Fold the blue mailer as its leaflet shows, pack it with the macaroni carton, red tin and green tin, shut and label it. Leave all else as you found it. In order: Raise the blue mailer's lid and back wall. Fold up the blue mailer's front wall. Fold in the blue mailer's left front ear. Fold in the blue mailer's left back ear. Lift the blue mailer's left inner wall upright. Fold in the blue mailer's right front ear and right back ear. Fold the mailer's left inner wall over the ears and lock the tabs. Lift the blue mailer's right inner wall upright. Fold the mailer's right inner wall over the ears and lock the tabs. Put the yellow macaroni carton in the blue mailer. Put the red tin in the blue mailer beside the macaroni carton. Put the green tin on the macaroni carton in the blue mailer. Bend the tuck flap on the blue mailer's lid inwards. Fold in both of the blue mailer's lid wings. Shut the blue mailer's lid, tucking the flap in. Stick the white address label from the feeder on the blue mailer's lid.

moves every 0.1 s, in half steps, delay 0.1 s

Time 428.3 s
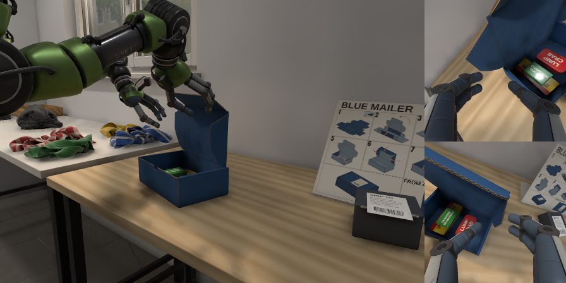C512 R490517442550575543584469455044t500469646i512530647m488530647e424498347 L452532503568571519489536407044t500531645i512470646m488470646e362498442

R521508485514518541500 L505476526516530491500
R521508485516518539500 L507474526517530489500
R521508485516518539500 L507474524517530489500
R521508487514518539500 L507476526516530491500
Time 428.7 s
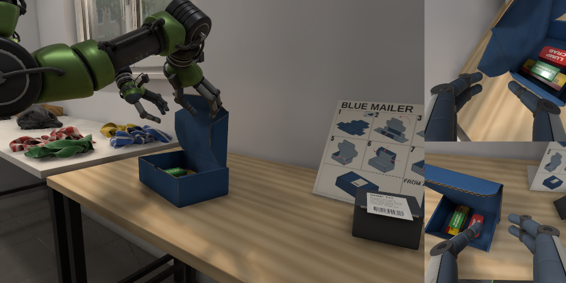C512 R493518440537582545583493445044t500469646i512530647m488530647e426498350 L453528507575565513476545414044t500531645i512470646m488470646e365497446

R517506489513514533500 L503480520514524493500
R508504492507510520500 L501486514510516494500
L500494504
hold
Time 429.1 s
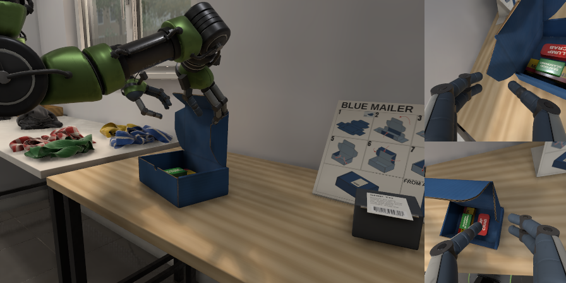C512 R496520438524584548577513438044t500469646i512530647m488530647e428498352 L454525511580560507466554423044t500531645i512470646m488470646e368497450

hold
R498498498
R500502500 L502500498500500502500
R506518510 L516510499500498506500
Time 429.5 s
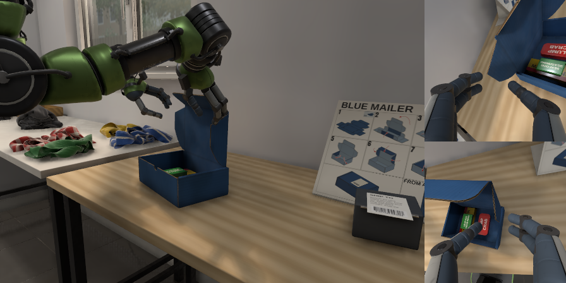C512 R496520438524584548576514437044t500469646i512530647m488530647e428498352 L454525511580560507466555423044t500531645i512470646m488470646e368497450

R511538521498500502500 L530522499500498510500
R513548527 L542530500499500512500
R513550527498500502500 L544532500499502514500
R513546525498500502500 L544530500499504512500
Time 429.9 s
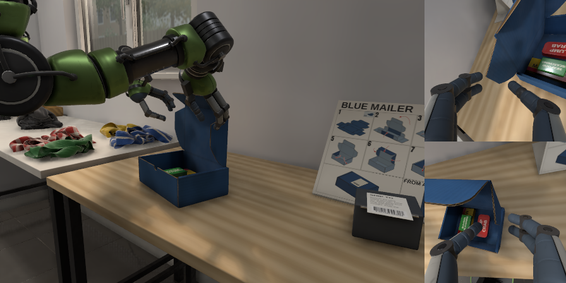C512 R497524441524585548576514437044t500469646i512530647m488530647e430498353 L458528511577563507464553423044t500531645i512470646m488470646e370496452

R511540523498500502500 L538528502499504512500
R507528514498500502500 L526518499
hold
L502502498
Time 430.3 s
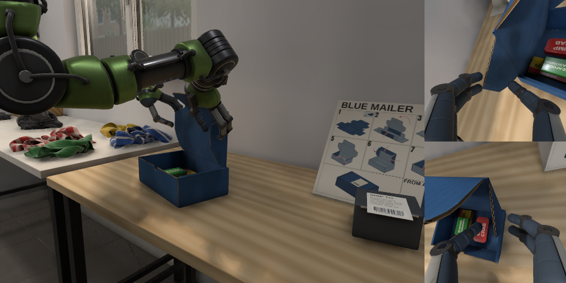C512 R500532445522586546576514437044t500469646i512530647m488530647e432497355 L465533512573568505459550423044t500531645i512470646m488470646e375495457

hold
hold
hold
Rt500505500i500495500m500495500 Lt500495500i500504500m500505500
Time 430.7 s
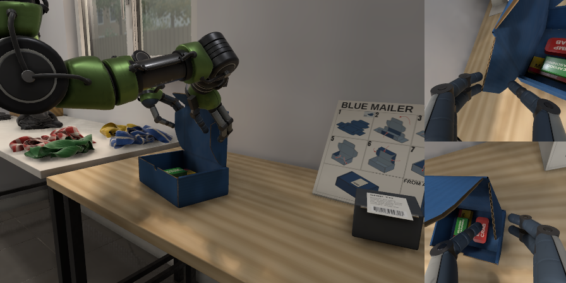C512 R500532445522586546576514437044t500469646i512530647m488530647e433497355 L465533512573569505459550424044t500531645i512470646m488470646e376495457

hold
Rt500505500i500495500m500495500 Lt500495500i500504500
Rt500505500i500495500m500495500 Lt500495500i500504500m500505500
Rt500505500i500495500m500495500 Lt500495500i500504500
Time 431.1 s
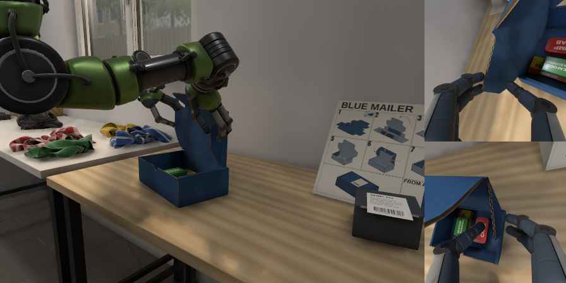C512 R500532445522586546576514437034t500474645i512525647m488525647e433497355 L465533512573569505459550424034t500526645i512474646m488475646e376495457

Rt500505500i500495500m500495500 Lt500495500i500504500m500504500
Rt500505500i500495500m500495500 Lt500495500i500504500m500504500
Rt500505500i500495500m500495500 Lt500495500i500504500m500504500
Rt500505500i500495500m500495500 Lt500495500i500504500m500504500
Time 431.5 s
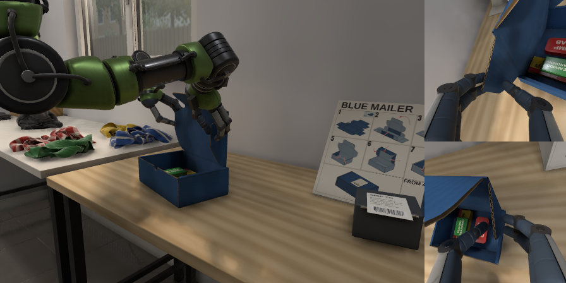C512 R500532445522586546576514437022t500480645i512519647m488519647e433497355 L465533512573569505459550424023t500520645i512479646m488480646e376495457

Rt500505500i500495500m500495500 Lt500495500i500504500m500504500
Rt500505500i500495500m500495500 Lt500495500i500504500m500504500
Rt500505500i500495500m500495500 Lt500495500i500504500m500504500
Rt500505500i500495500m500495500 Lt500495500i500504500m500504500
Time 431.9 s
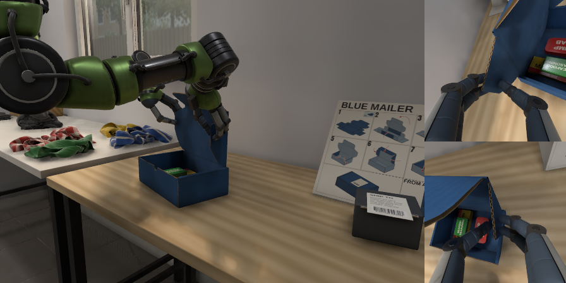C512 R500532445522586546576514437010t500486645i512514647m488514647e433497355 L465533512573569505459550424012t500514645i512483646m488484646e376495457

Rt500505500i500495500m500494500 Lt500495500i500504500m500504500
Rt500505500i500494500m500494500 Lt500495500i500504500m500505500
Rt500505500i500494500m500494500 Lt500501500i500504500m500500501
Rt500505498i500496498m500496498 Li500504500m500500499
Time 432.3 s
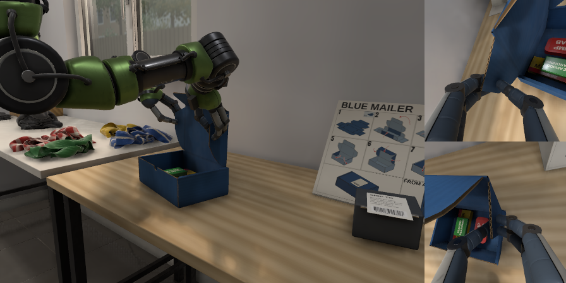C512 R500532445522586546576514437001t500491646i512509647m488509648e433497355 L465533512573569505459550424005t500510646i512487646m488487647e376495457

R498500500t500514492i500489494m500489494 Lt500493497i500503499m500505498
Rt500522486i500483490m500483490 Lt500483492i500509496m500513495
Rt500523486i500481490m500481490 L500498498t500475486i500515492m500518492
Rm500481490 Lt500476486i500517491m500520491
Lm500519491
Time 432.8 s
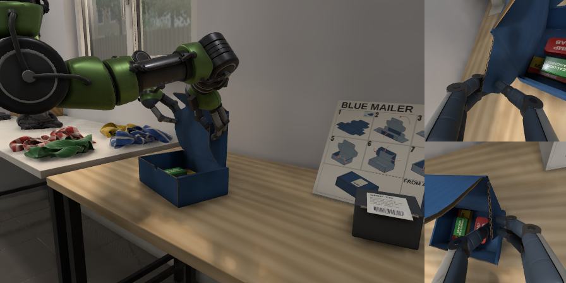C512 R500532445522586546576514437000t500493645i512508646m488507646e433497355 L465533512572569505459549424001t500507644i512489646m488489646e376495457

Lt500479488
L498498500502500500500i500517492
hold
hold
L494496492496488506500
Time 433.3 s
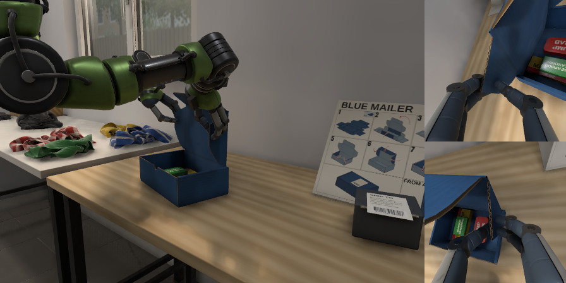C512 R500532445522586546576514437000t500493645i512507646m488507646e433497355 L465533512572569505458549424000t500507644i512490646m488490646e376494457

R498498500500502500500 L489496485489476514500
R496498500500504500500 L485494479483466517500
L483494475481462517500
R494498498502504498500 L483496473479460515500
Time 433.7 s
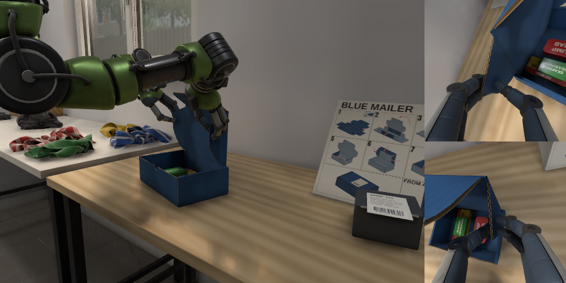C512 R500532446523586546576514436000t500493645i512507646m488507646e433497355 L464533511567574509463543418000t500506644i512490645m488490646e375495456

L485496471477460513500
R494500498502504498500 L487498471477462511500
R494500498502504498500 L489496471476462507500
L491498472476462505500
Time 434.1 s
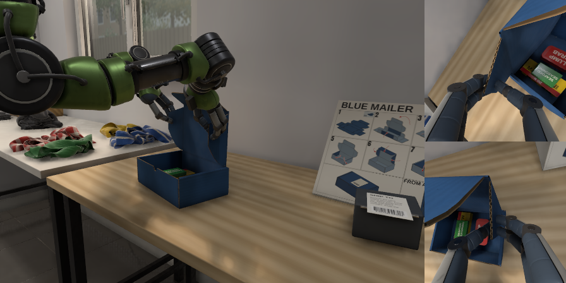C512 R499532445525585546574514434000t500493644i512508646m488507646e431497354 L461533506558580514480530407000t500506644i512492645m488489646e374496453

R492500498504502498500 L491498470474460503500
R492502498504502496500 L493498468474462499500
R490502496506504494500 L494500466474460495500
R488504495506506492500 L494500466476462491500i500513494
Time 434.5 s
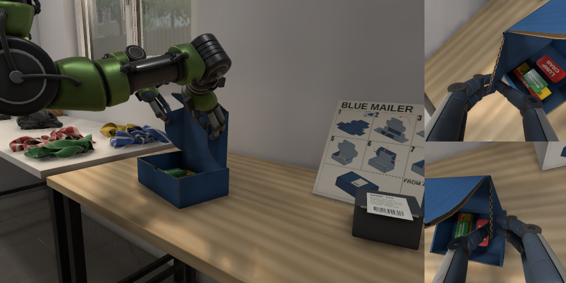C512 R499533445527584546573514433000t500493644i512508646m488507646e430498353 L460533502553584514501516401000t500506644i512493644m488490645e371496450

R486504495506506492500 L494502466478460489500
R484506495506506490500 L496504466487460485500
R484508495508506490500 L497506468497458486500
R484508493508506490500 L497508468503456484500
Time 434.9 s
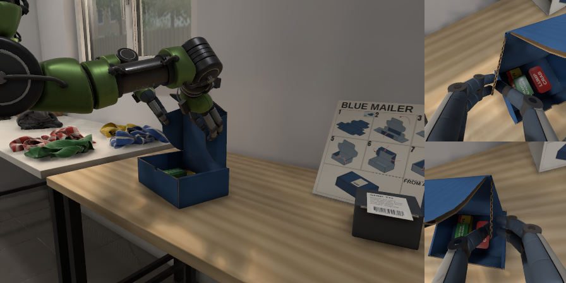C512 R497533445532582548571513431000t500493644i512508646m488507646e426498350 L459533497554583516524503403000t500506644i512493644m488491645e365497444

R484510493511508488500 L497510470505456484500
R480512493513510487500 L495512468507458480500
R476516493515512483500 L493516468509462478500
R472520493519514481500 L491520468511464472500
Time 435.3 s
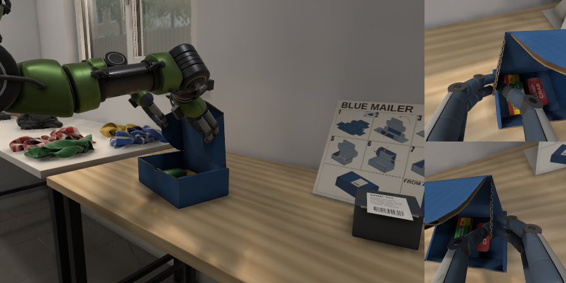C512 R495535444540577551568512428000t500493644i512508646m488507646e421497345 L459535492554578531548502412000t500506644i512493644m488491645e355497434

R470524493521514479500i500480490m500482492 L489522469511468470500
R468528489525512475500 L485528471516474467500
R469534487527510471500 L483532473518482463500
R469540485528506467500 L479538477522488461500
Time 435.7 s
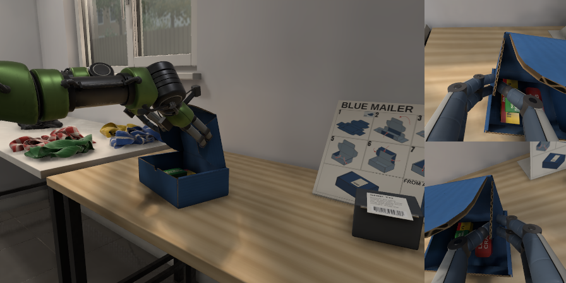C512 R492537443551567554564512424000t500493645i512509646m488507646e414496337 L458537488557569545562499422000t500506644i512493644m488491644e342495427

R471544483528504465500 L477542479526494461500
R475548483528502463500 L477546483528496461500
R479552483528500461500 L477548487528498463500m500515494
R483554483526498461500 L478550491530500463500
